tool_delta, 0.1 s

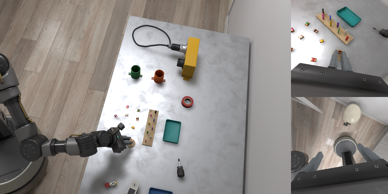R -600 1284 361, 0 100 0, -92 0 -40, 110. L 17 1510 606, 64 72 27, 40 -1 -92, 12. Camera 1559, 6 87 49, 100 -6 0

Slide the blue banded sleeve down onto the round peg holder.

R500500500 L499500502500500500488
